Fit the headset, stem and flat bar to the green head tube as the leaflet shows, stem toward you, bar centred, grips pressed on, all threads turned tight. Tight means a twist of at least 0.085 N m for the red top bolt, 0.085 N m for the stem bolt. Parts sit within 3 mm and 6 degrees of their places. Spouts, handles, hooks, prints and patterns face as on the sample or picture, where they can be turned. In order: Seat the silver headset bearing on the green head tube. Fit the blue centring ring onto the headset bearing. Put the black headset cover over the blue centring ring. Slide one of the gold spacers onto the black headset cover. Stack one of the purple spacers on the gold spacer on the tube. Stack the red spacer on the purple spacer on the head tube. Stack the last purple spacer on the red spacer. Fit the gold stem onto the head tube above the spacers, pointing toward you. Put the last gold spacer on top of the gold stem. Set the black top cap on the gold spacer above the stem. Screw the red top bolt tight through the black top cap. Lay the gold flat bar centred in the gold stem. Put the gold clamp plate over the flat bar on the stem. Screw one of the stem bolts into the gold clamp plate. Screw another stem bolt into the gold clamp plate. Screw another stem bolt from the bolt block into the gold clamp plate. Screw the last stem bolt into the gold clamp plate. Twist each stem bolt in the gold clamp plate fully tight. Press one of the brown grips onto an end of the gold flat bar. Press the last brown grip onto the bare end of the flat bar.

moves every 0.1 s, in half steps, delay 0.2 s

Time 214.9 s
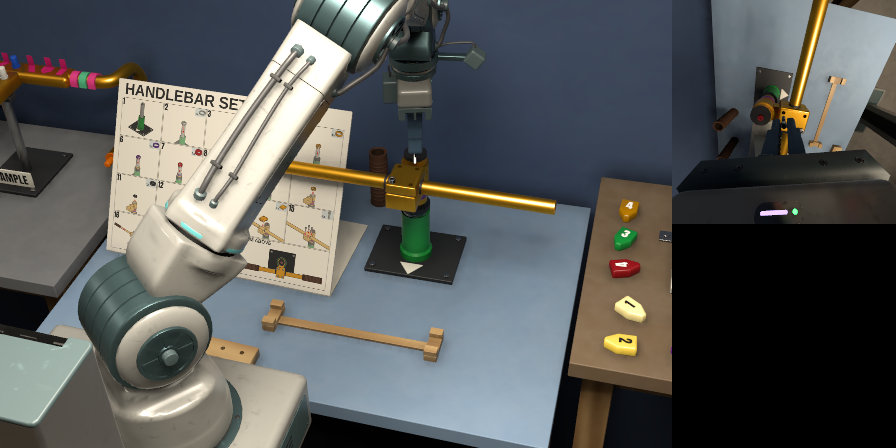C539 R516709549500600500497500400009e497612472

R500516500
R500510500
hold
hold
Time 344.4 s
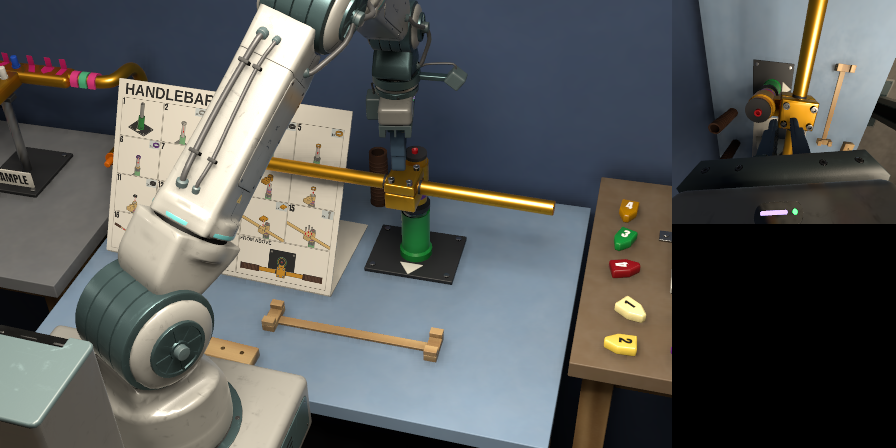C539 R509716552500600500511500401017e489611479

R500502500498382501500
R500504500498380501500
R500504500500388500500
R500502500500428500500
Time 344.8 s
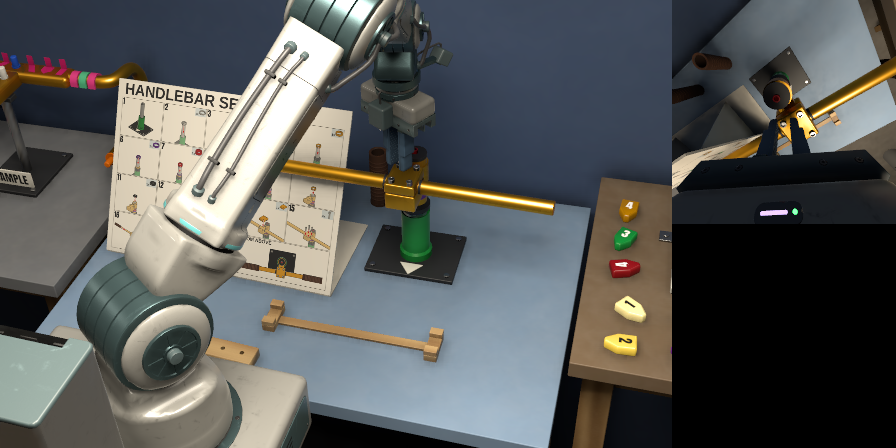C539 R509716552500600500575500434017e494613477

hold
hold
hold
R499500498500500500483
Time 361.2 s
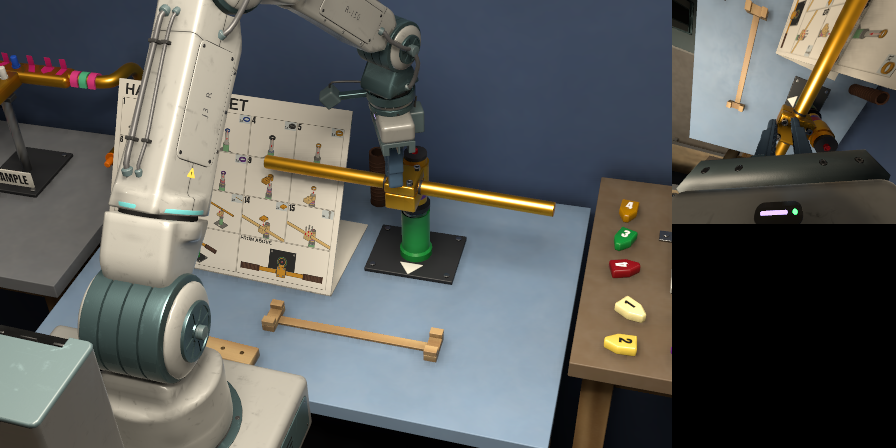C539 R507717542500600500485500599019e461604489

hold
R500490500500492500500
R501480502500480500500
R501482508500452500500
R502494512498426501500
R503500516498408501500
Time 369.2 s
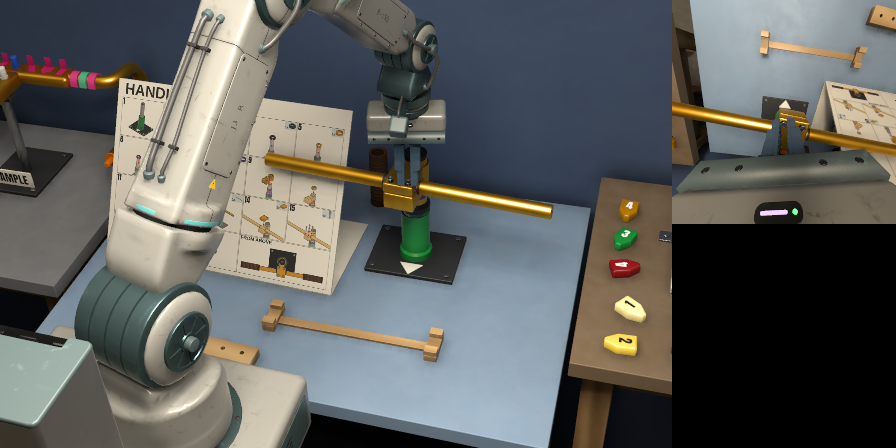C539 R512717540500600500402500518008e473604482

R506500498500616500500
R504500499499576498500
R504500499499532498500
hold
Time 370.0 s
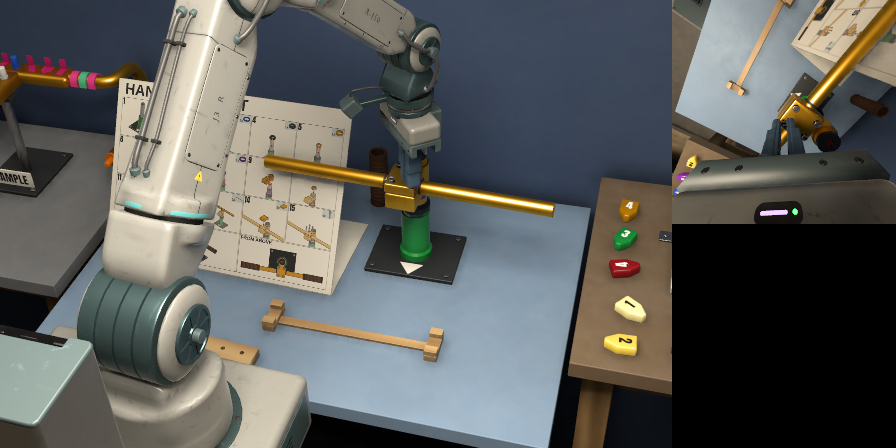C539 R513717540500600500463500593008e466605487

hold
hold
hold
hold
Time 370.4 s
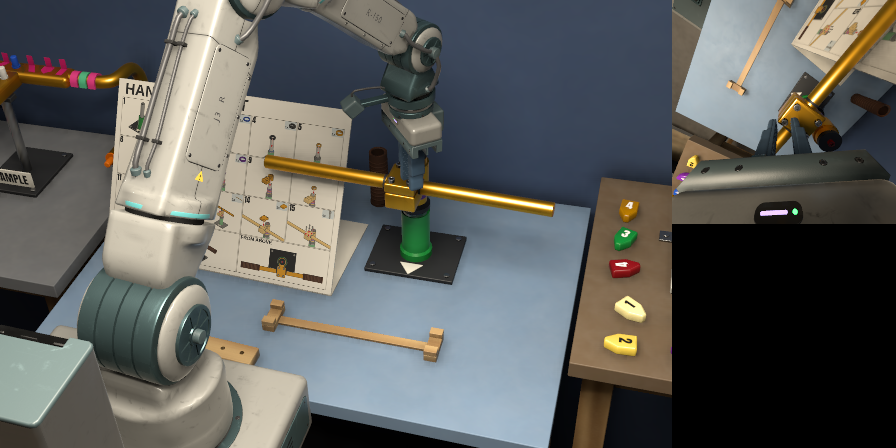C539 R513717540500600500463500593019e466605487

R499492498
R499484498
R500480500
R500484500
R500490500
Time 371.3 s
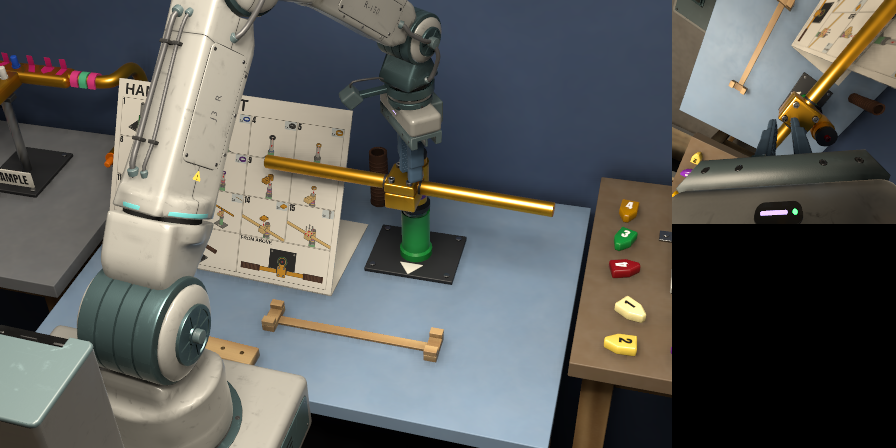C539 R513713540500600500463500593019e465603486

R499500498 B501500500
R498500494 B503500500
R497500492 B504500500
R496500489 B506500500
R497500484 B507500500
R497500484 B508500500
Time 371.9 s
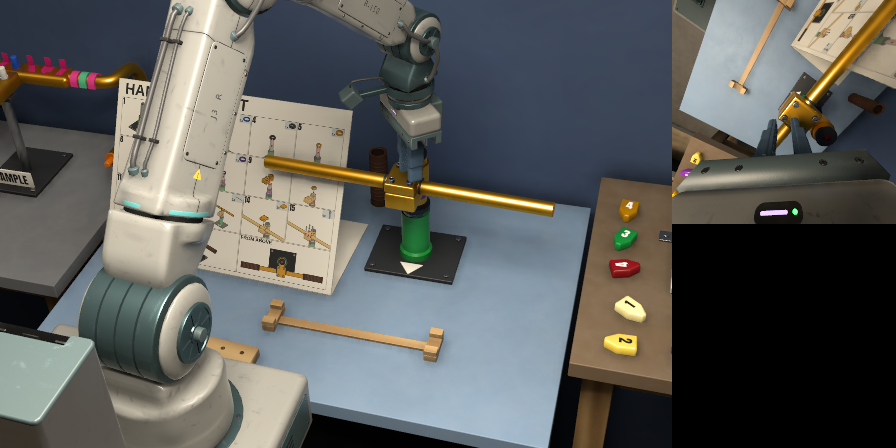C539 R513713540500600500463500593019e466603486

R494502483 B509500500
R493500479 B511500500
R492498477 B512500500
R492500475 B513500500
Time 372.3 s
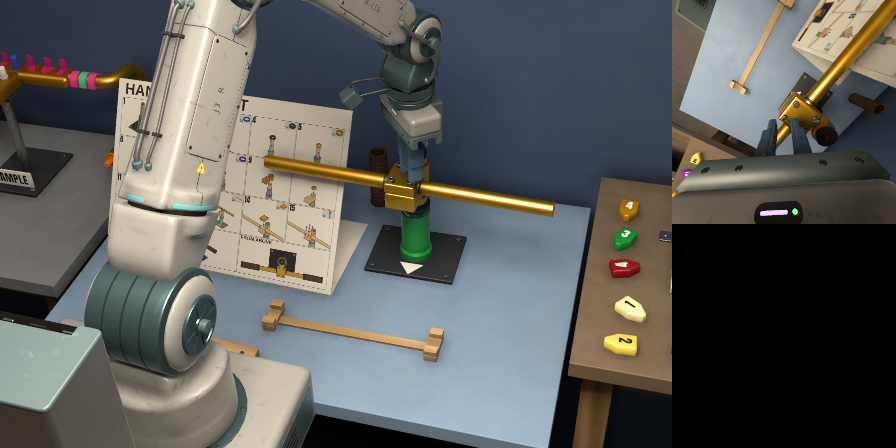C539 R513713540500600500463500593019e466601487

R491500473 B514500500
R493500473 B515500500
R492500471 B515500500
R490500470 B516500500
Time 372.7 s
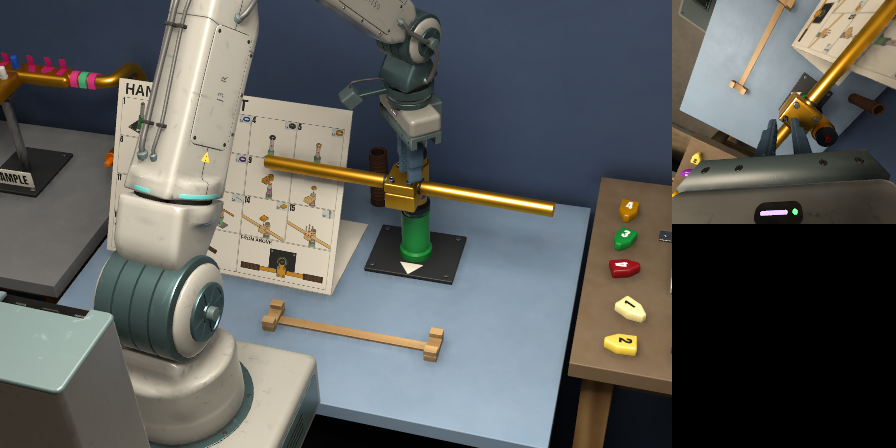C539 R513713540500600500462500593019e466598489

R489500468 B516500500
R489500468 B517500500
R489500468 B517500499
R488500466 B518500499
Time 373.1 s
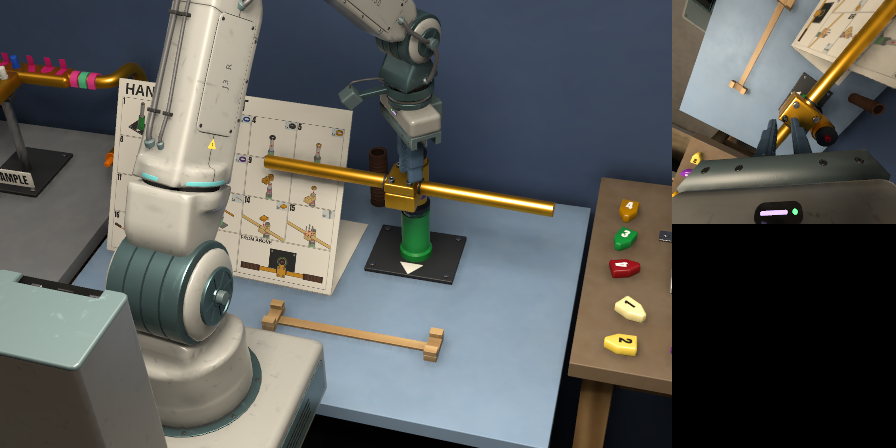C539 R513713540500600500463500593019e467596492

R488500466 B518500500
R488500466 B518500500
R489500468 B518500500
R489500468 B517500500
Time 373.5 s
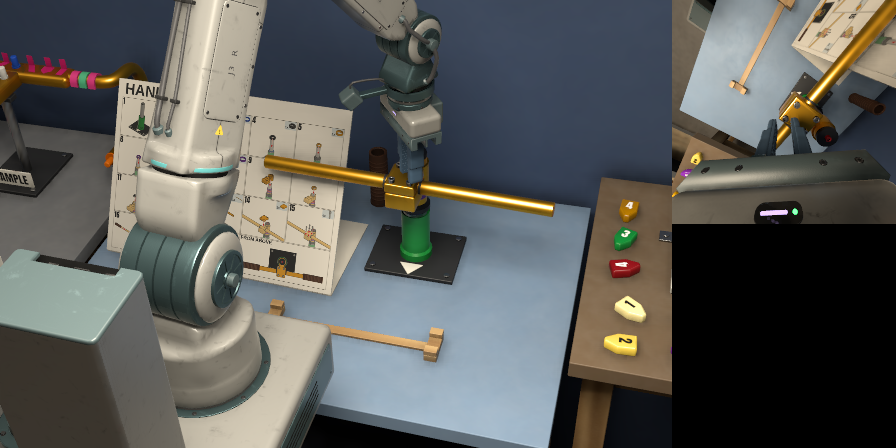C539 R513713540500600500463500593019e468592495

R489500468 B517500500
R489500468 B516500500
R490500470 B516500500
R491500473 B515500500
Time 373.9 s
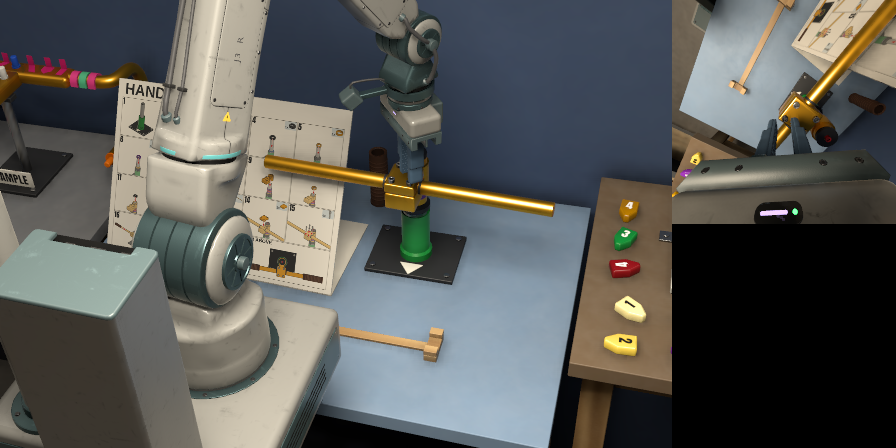C539 R513713540500600500463500593019e469590497

R493500473 B515500500
R493500473 B514500500
R492500475 B512500500
R493500479 B511500500
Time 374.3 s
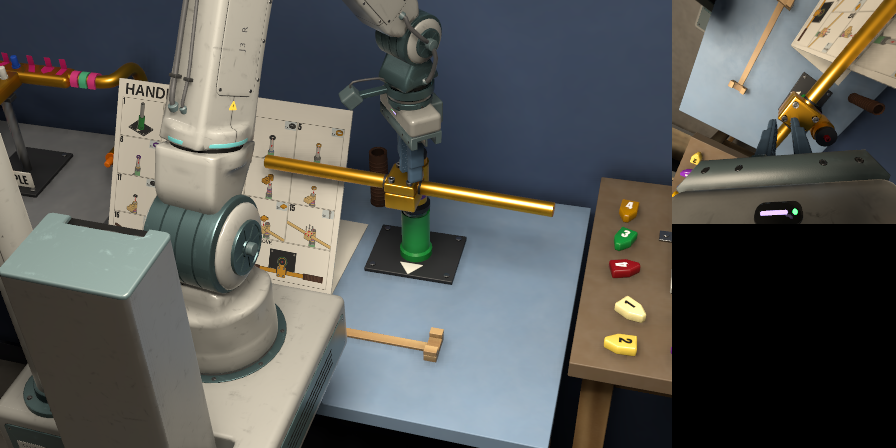C539 R513713540500600500463500593019e470589500

R494500481 B510500500
R494500483 B509500500
R495500485 B508500500
R495498487 B507500500
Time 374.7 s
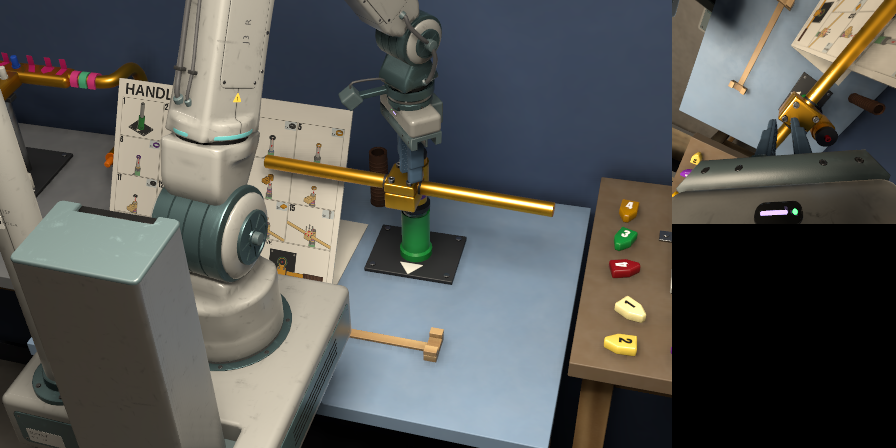C539 R513713540500600500463500593019e471587502

R497500491 B505500500
R498500494 B504500500
R498500494
hold
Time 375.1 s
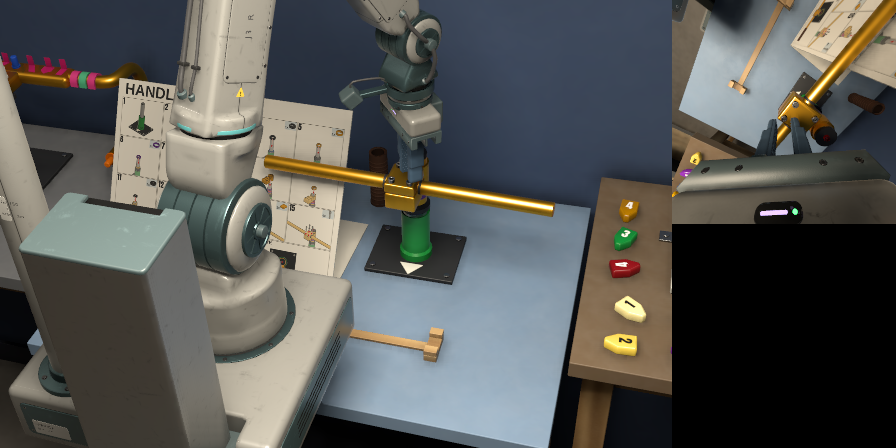C539 R513713540500600500463500593019e471586503

hold
R502496499500500500503
R509484508497504505500
R520472516496510512508
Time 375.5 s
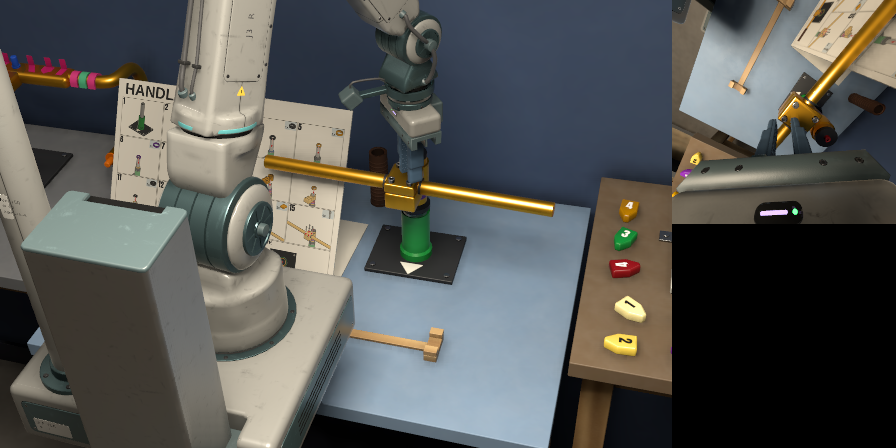C539 R513713540500600500463500593019e471586503

R545480533493520523500
R568498551489530535508
R578520569490536546500
R575536578492540551509
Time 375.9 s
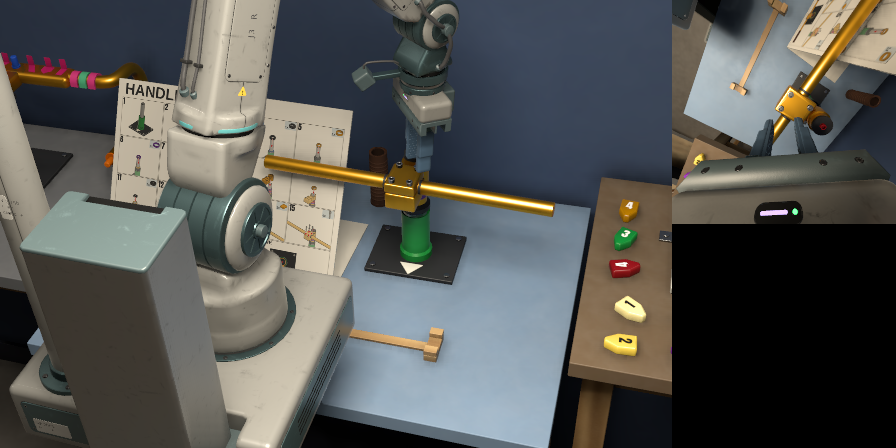C539 R520709545488599497472500596036e479591510

R553552581497542554500
R526566588500544555507
R494578589505542553500
R471584588508540548506
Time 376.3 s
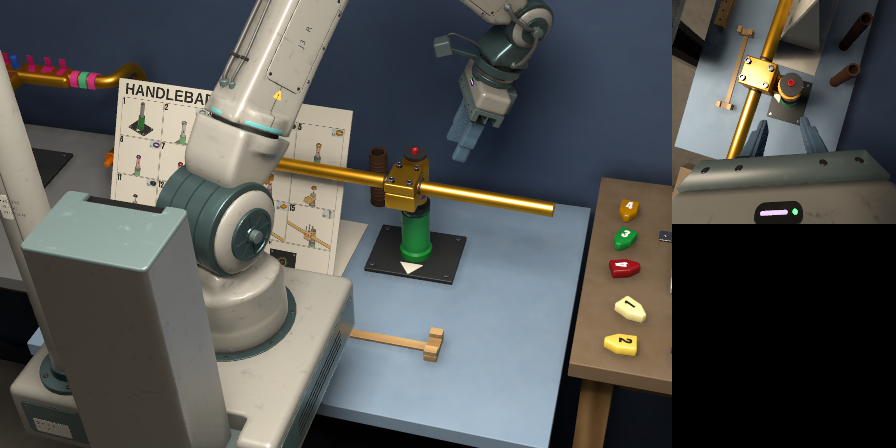C539 R533717561452588500501500600053e503615526

R454586581510536543500
R444584578511532539505
R440576573513528532500
R440568567511524526500
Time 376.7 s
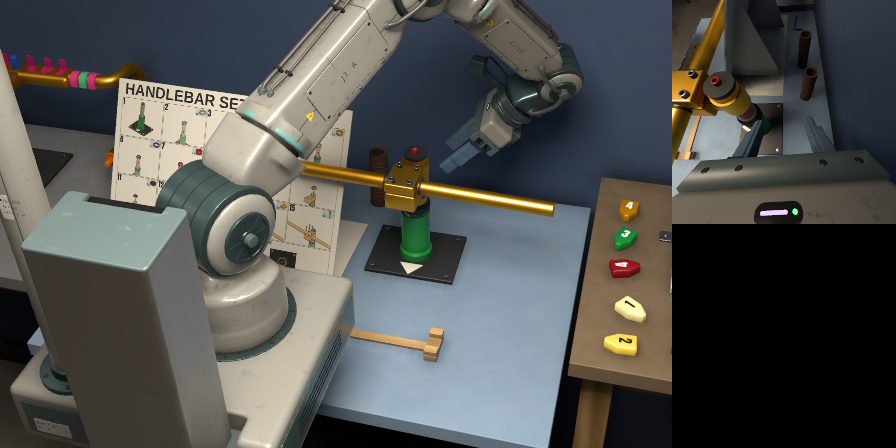C539 R528732576430569518525500597058e514631530

R440556559509518520500
R440546552506512513500
R450532538504506505500
R461522522
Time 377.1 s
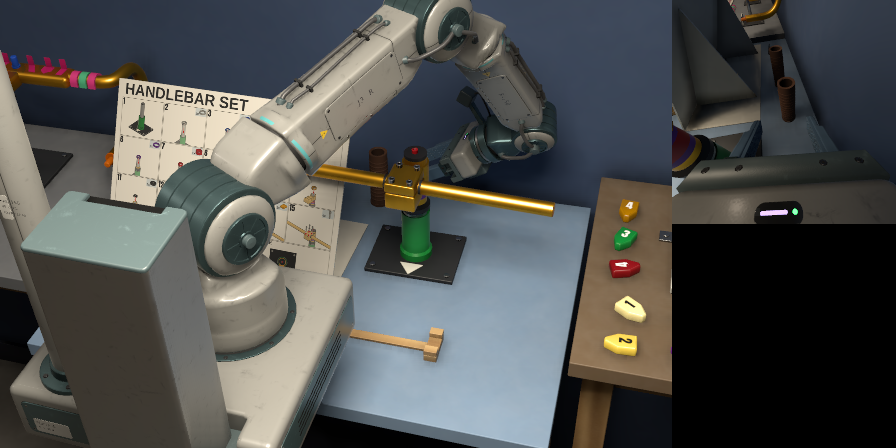C539 R515747591422551535541500591063e519648535

R482512508500502500500
hold
hold
hold
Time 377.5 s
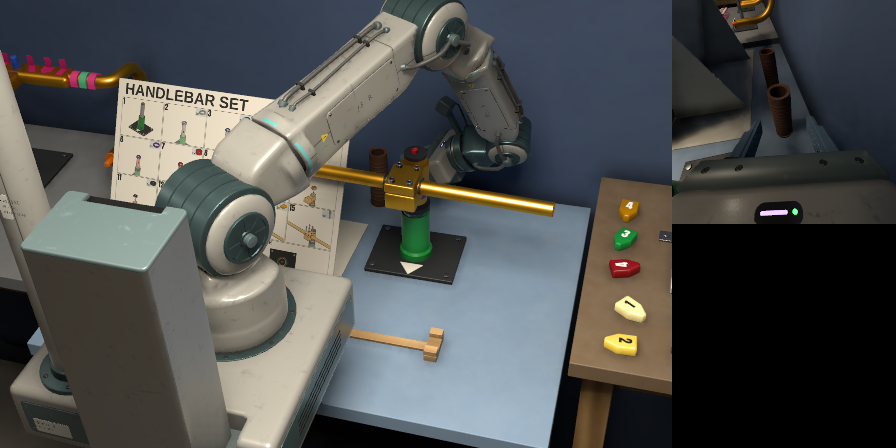C539 R508751596422550537543500590063e518650536

R486508503
R473514507
R462520513
R463522515
R467522513
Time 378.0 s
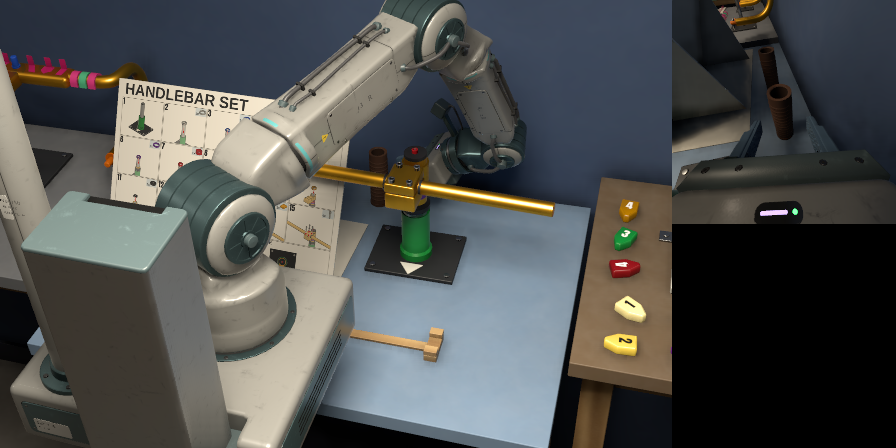C539 R506753596422550538543500590063e518650537

R475516513
R485510507
R494504502
hold
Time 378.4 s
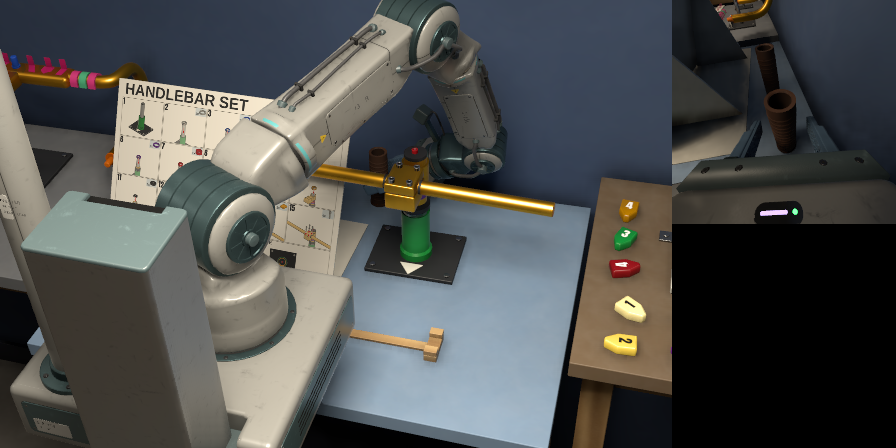C539 R499757599422550537543500590063e516653540

hold
R500500500500500500460
R500500500500500500460
R500500500500500500460
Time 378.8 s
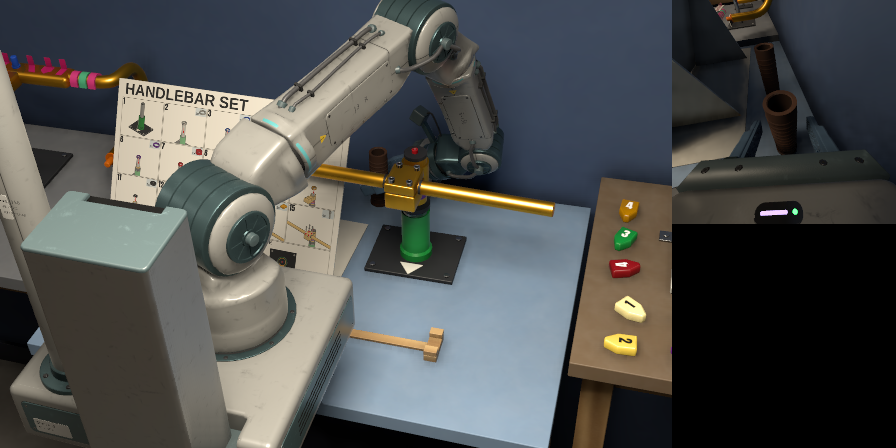C539 R498757599422550537543500590049e516653540

R500500500500500500490
R500500500500500500490
R500500500500500500490
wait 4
R500482500
R504462499
R516442492498502494500
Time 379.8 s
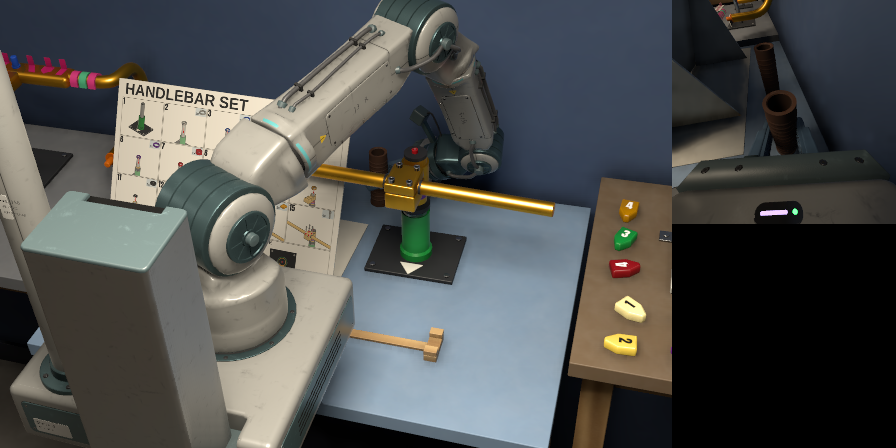C539 R498757599422550537543500590031e516652540

R537434483495502487500
R566434471492504475500
R594440460488506464500
R609448448486508458500
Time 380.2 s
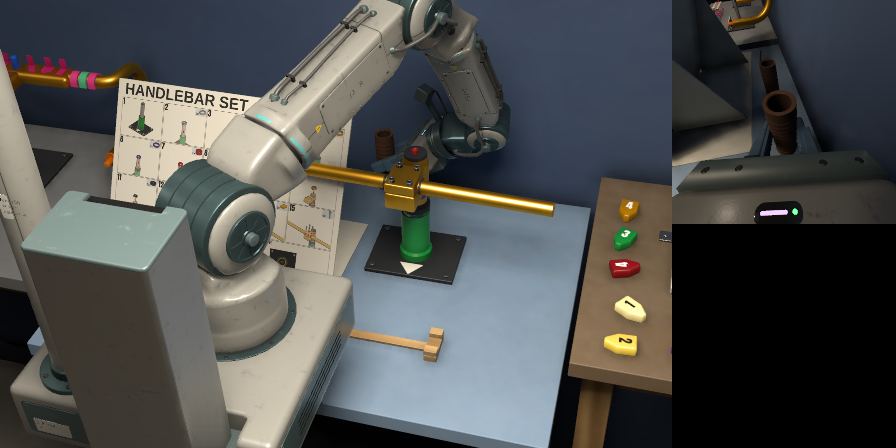C539 R505744596428558537545499589031e513638536

R613454441485508456500e465426478
R608458432485508455500e463432477
R603456425484506453500e461432473
R596454415484506453500e460434469
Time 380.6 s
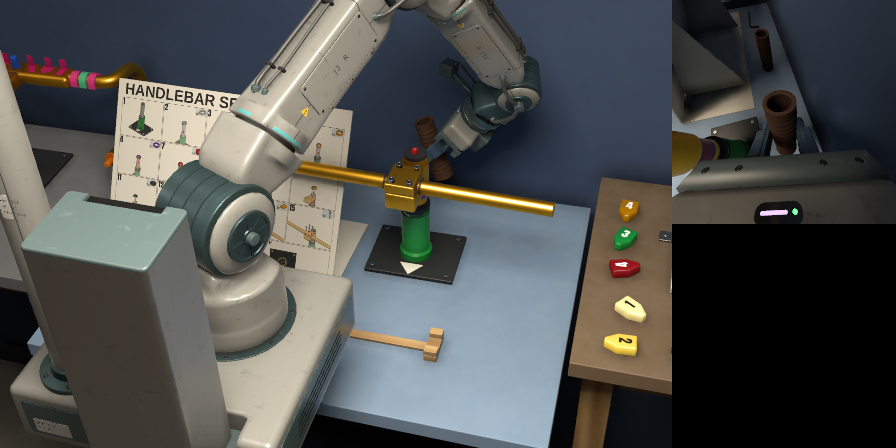C539 R526735586448578535549494587031e509626532

R594452409486506452500e458438470
R591452406486504452500
R588452405484504453500
R585452403484502453500
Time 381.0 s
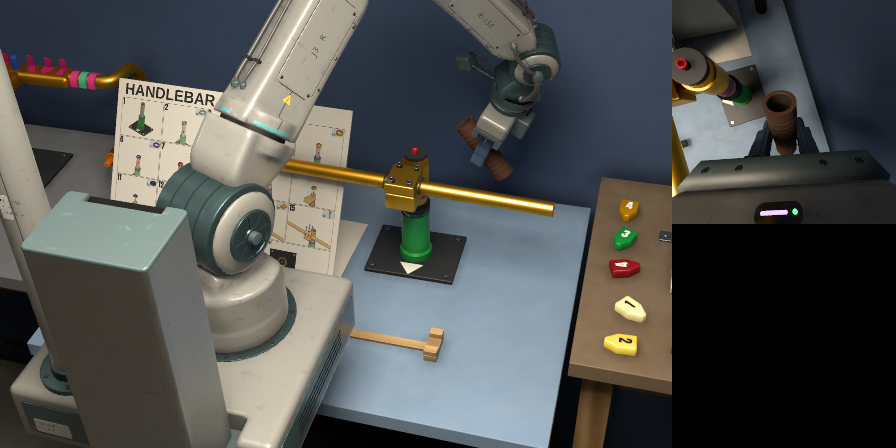C539 R548724566483595526549485586031e498609524

R583452402484502453500
R582456400486502454500
R582462400486500454500
R581474403485500455500
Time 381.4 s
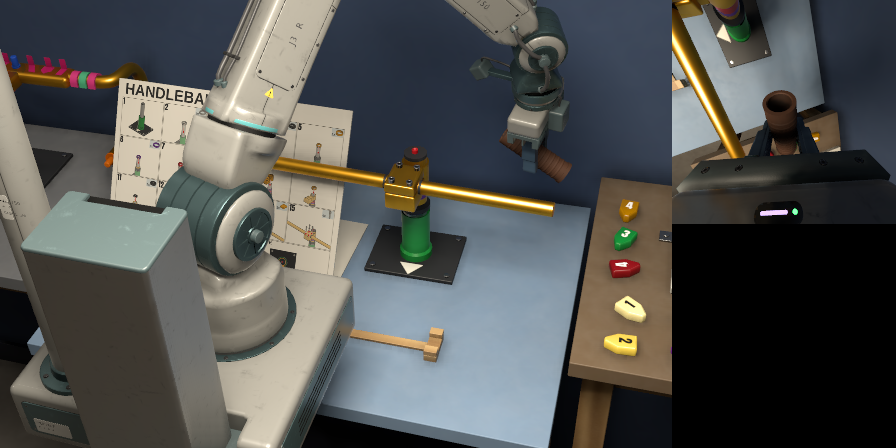C539 R563716549512598517545479587031e493602519

R578488406485500455500
R569512417486500460500
R560538427487498467500
R540564450490498478500
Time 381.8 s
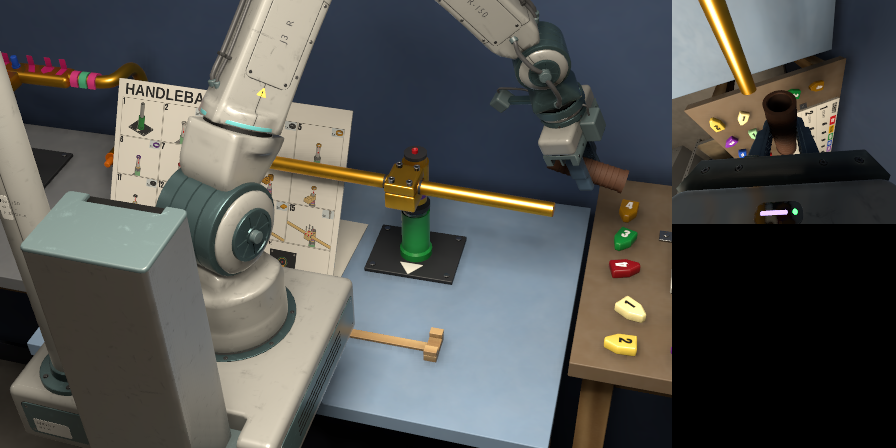C539 R580711529542590508537474589031e491598514

R521574474495500487500
R494552496498500494500
R477522508
R478502510
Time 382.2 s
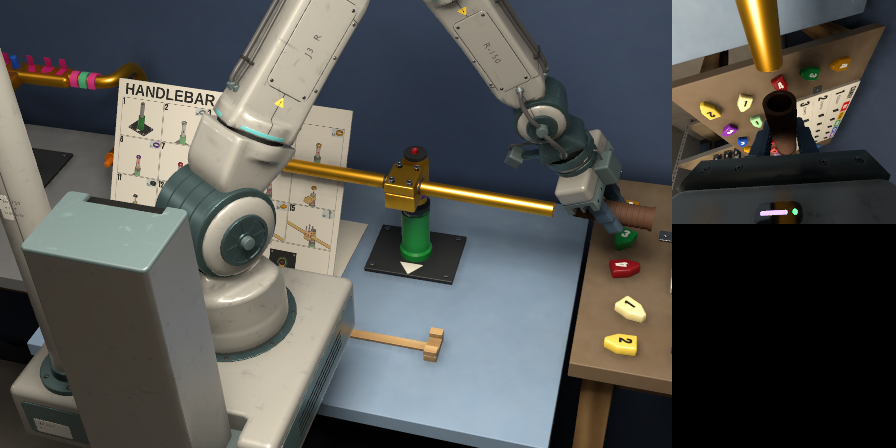C539 R587724520554584504534474591031e502602510

hold
hold
hold
hold
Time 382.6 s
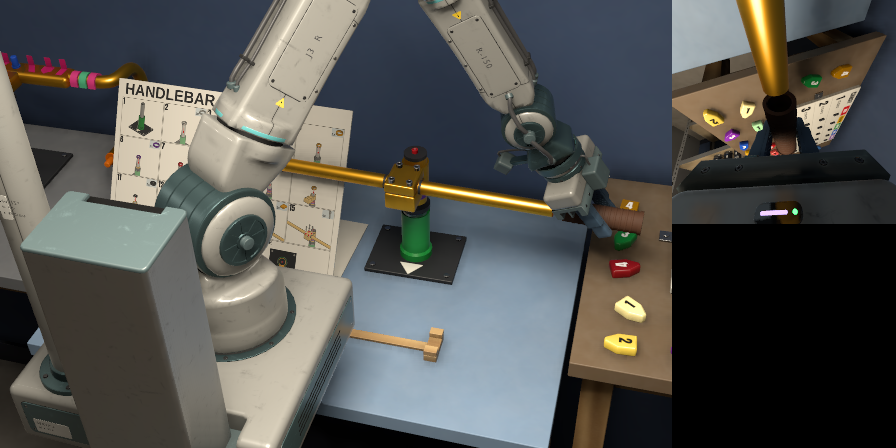C539 R584725521554584504533474591031e502603510

R491502503
R482502504
R479502505
R481500506
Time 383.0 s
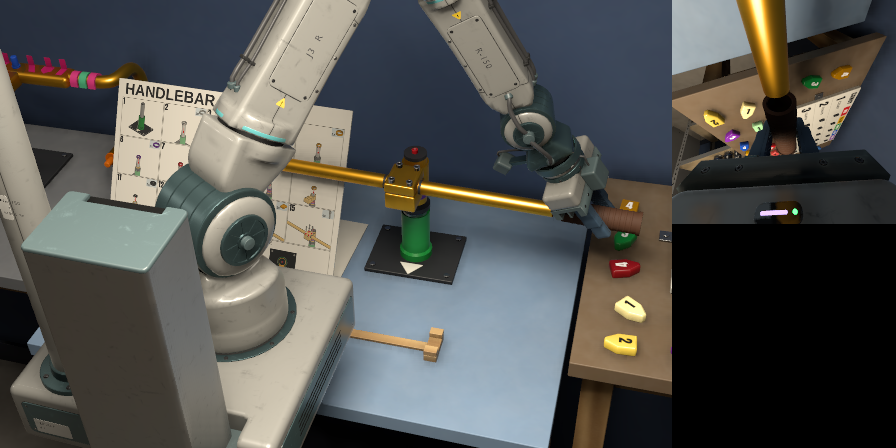C539 R583725522554584504533474591031e502603510

R485502507
R487500505
hold
hold
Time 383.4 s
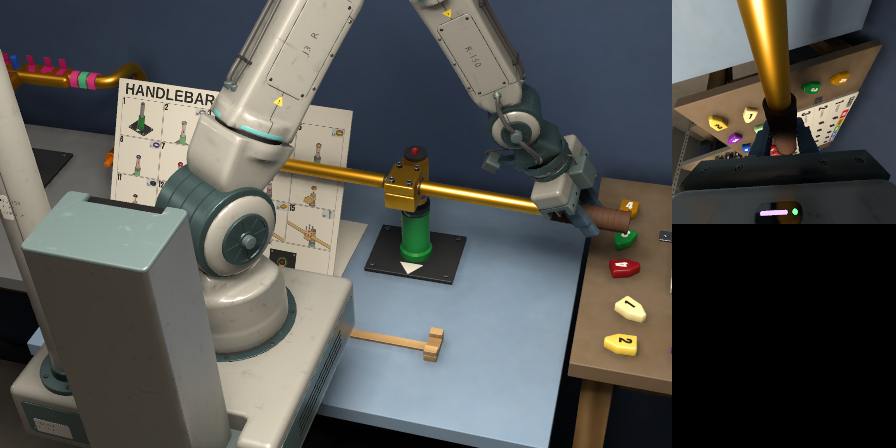C539 R579725523554584504533474591031e500602511

R500500500
hold
R497500503
R487500511500498500500
R475500519500496500500
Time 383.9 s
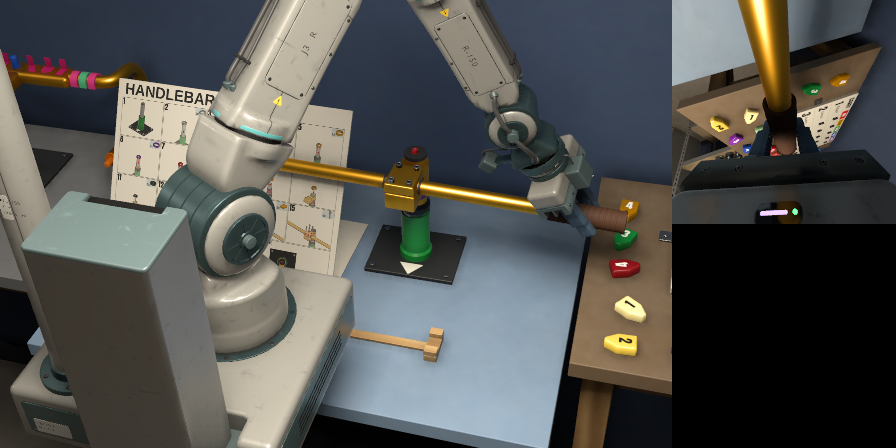C539 R578725523554584504533474591031e500602511

R463498527500494500500
R456500532500494500500
R452500533500492500500
R450500532500492500500
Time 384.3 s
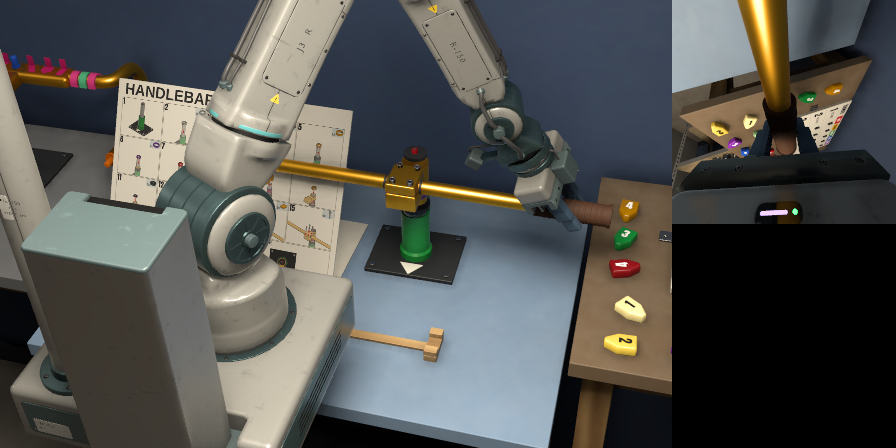C539 R573725527554584506530474592031e497601512

R451500531500492500500
R453500529500494500500
R460500524
R466500518500498500500
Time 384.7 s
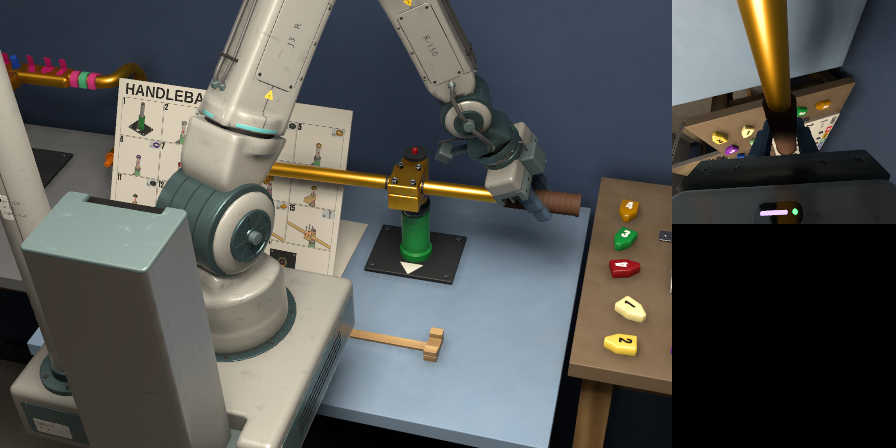C539 R561725534554584509524475594031e490598515

R470502517
R470502517
R463502521
R456502526
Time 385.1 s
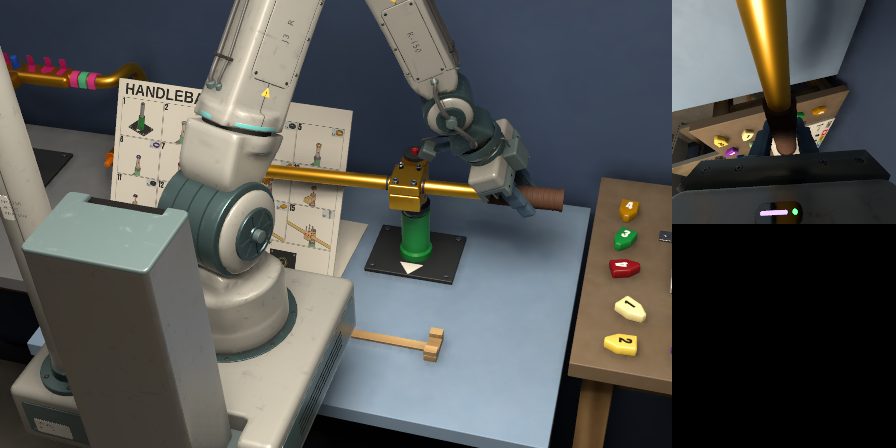C539 R558725535555583509524475594031e486598517

R457504528501502504500
R495498504500500500500 B500500500
hold
hold
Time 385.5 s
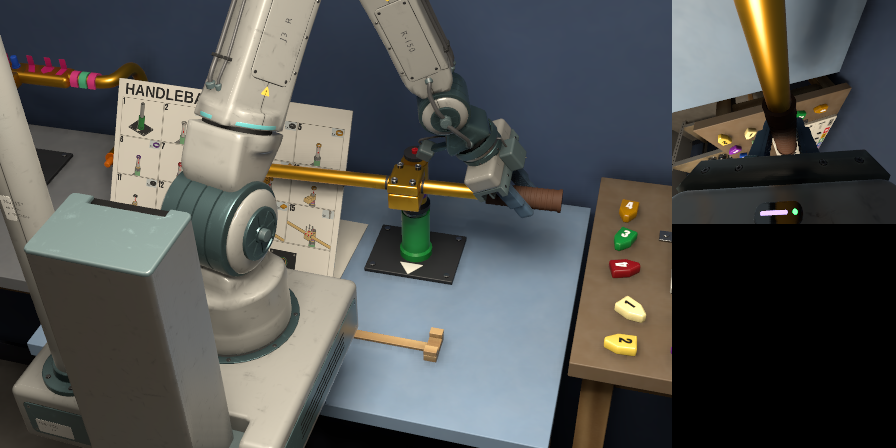C539 R557725535556583507525475594031e485598518

hold
hold
hold
R494500502
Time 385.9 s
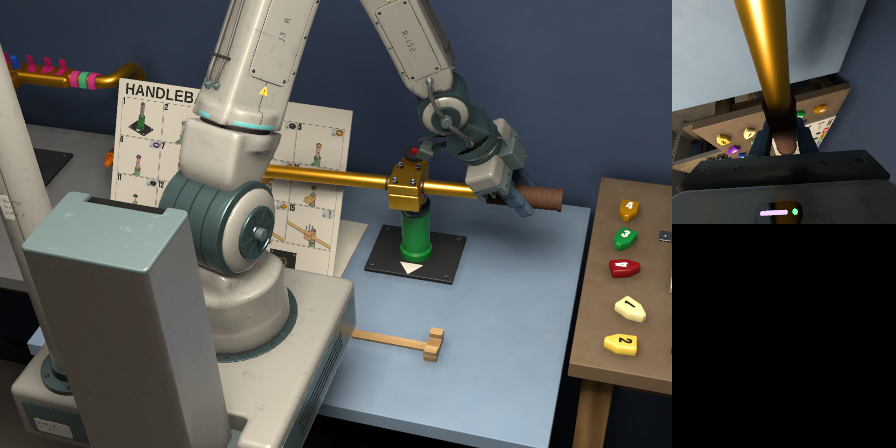C539 R558724535556582507525475594031e485598518

R498500501
hold
R500500500
R504502501501498504500
R509504501502496506500
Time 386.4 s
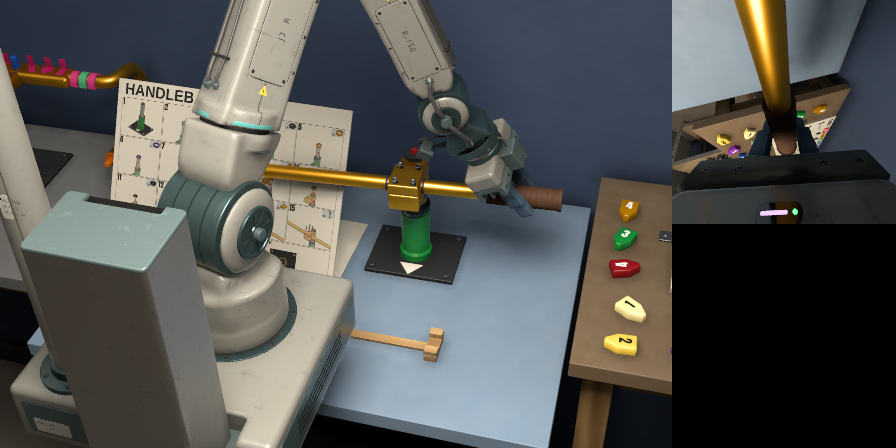C539 R558725535556583507525475594031e486598517

R509502501
hold
hold
hold
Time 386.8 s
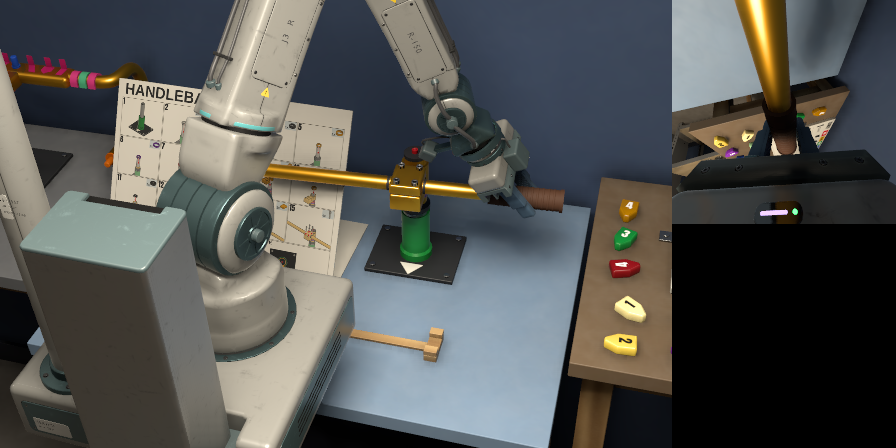C539 R558725536554584509523475594031e488598516

R503500497
R499500498
hold
R500500500
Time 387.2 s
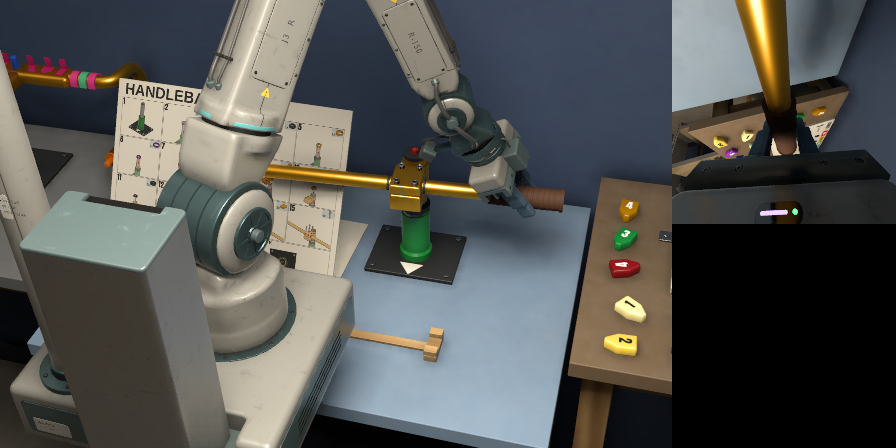C539 R558725536554584509523475594031e488598516

hold
hold
R502500499501500502521
hold
hold
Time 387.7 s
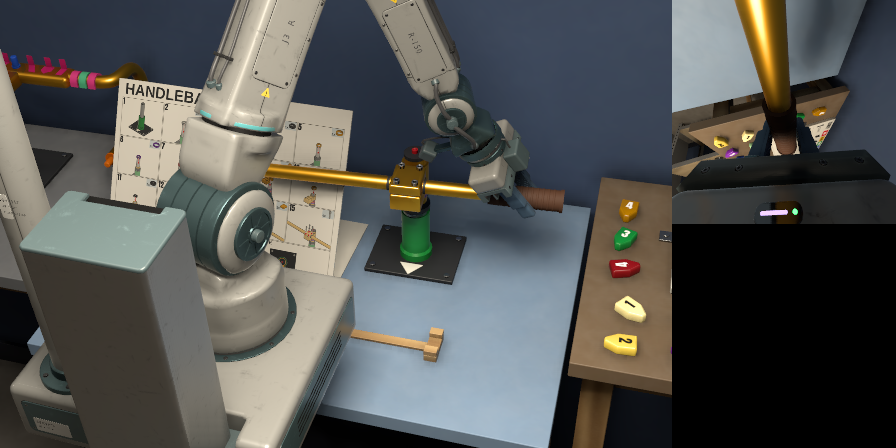C539 R558725536554584509524475594031e488598516

hold
hold
hold
R489484498
R480468496
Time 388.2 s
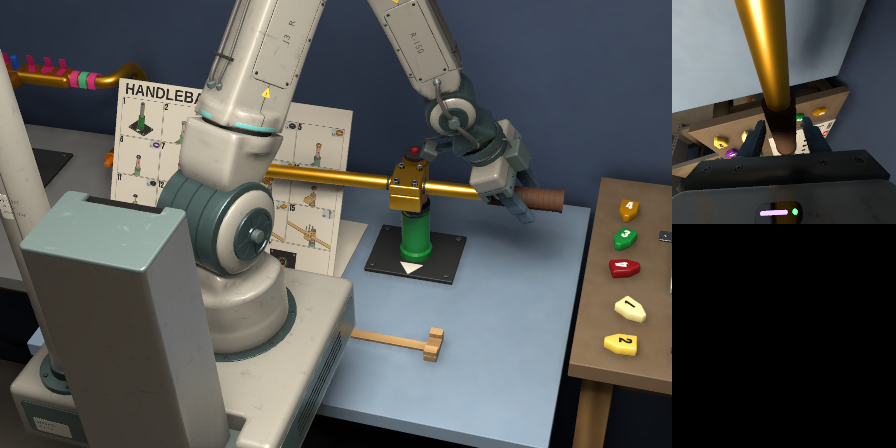C539 R558725535553584509524475594052e488598516

R474452498
R476448504501500504500
R478450527503502516500
R480454553505502528503
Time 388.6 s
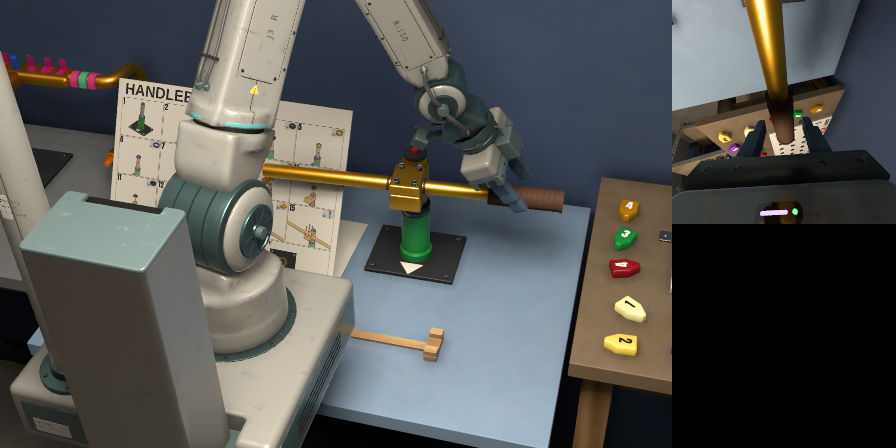C539 R554718535553584509524475594052e481594514

R472462584507500540500
R461472600510500554500
R443480604513498563500
R429482599513496568504
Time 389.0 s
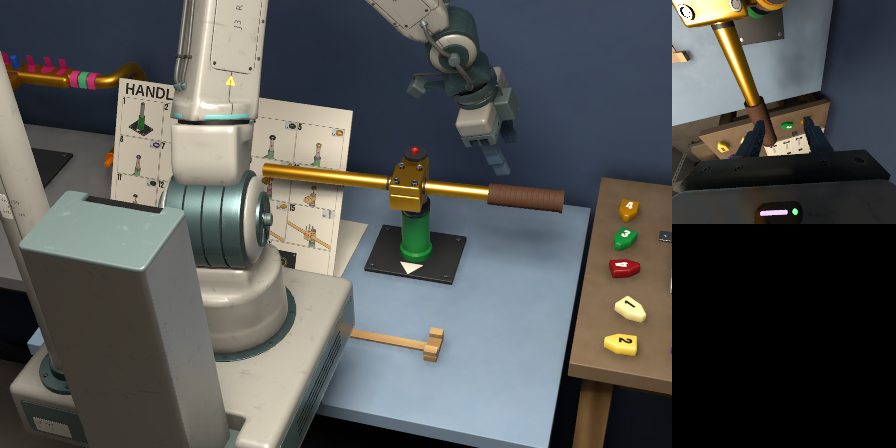C539 R548709551528595514531477592055e466596524

R413480590513496568500
R404476584513494568500
R400476579513492568500
R397478574514490569504
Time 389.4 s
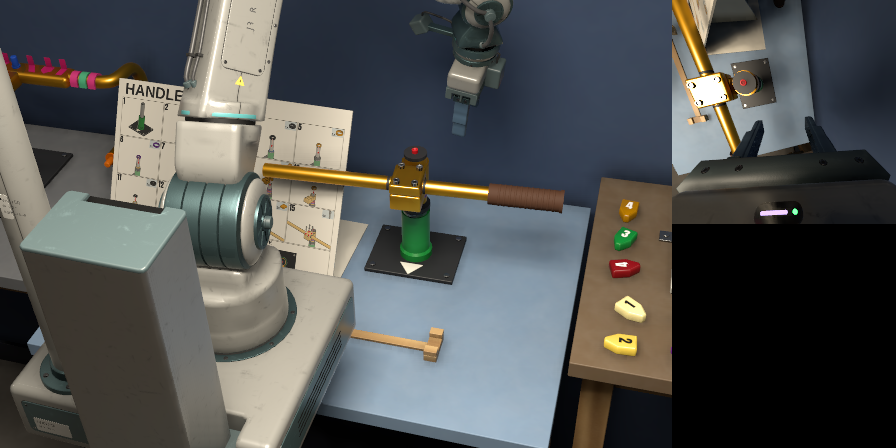C539 R531704570482596523538485592059e473600528

R395490570512490566500
R398508567511490562500
R407532560510492552500
R421550553510492541500e529560547
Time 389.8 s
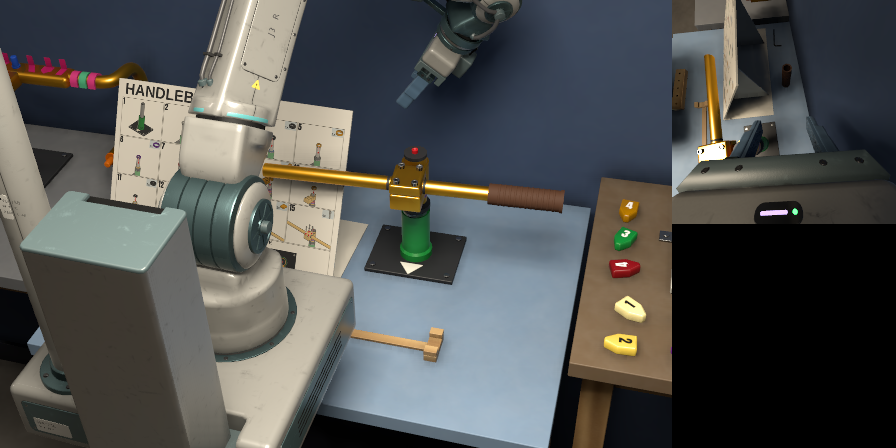C539 R512702583445579526536494593063e479605531

R433564545509494531500
R441572537506496523500
R450578532504498518500
R459578527503498514500
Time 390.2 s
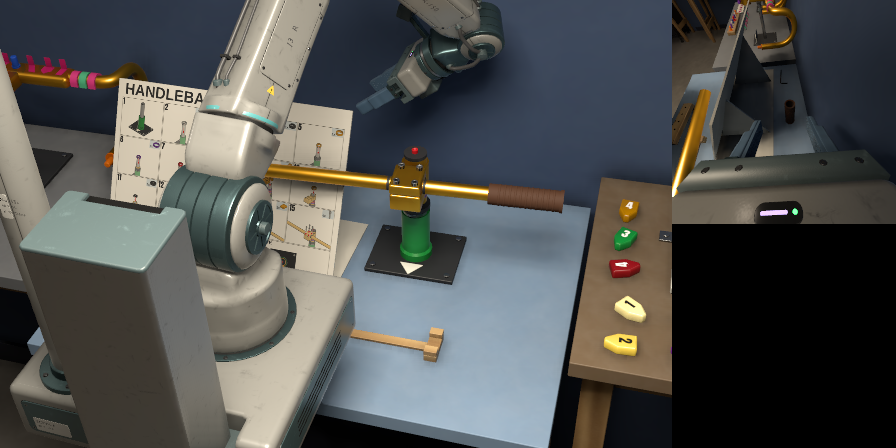C539 R496713593424560526532499595063e485617540

R464580523501498510500
R467580522503500508503
R471580519502500506500e504562530
R472578518e500562530
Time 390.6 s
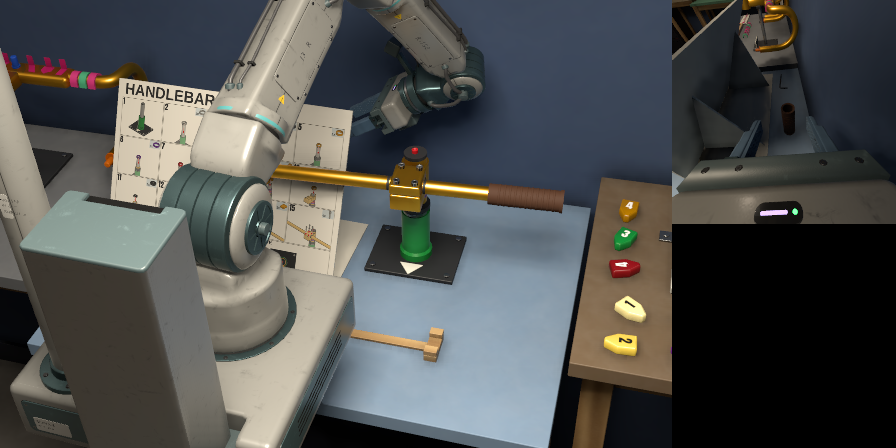C539 R487731599418551526530500595065e490633549

R474576516e498558526
R474570516e499554522
R472554512500500500500
R470534511
